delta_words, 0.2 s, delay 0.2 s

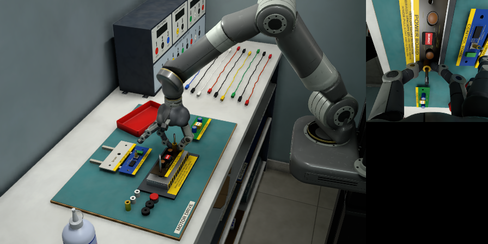R -38 900 1211, 1 100 0, -93 0 36, 14, tips 0 -20 176, 30 121 160, 0 17 178, -30 122 159. Base. Camera 992, -1 55 83, 100 1 0

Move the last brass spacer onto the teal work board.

R up 22 close 14t500507497i500487509m500490496r500486510 B500500500
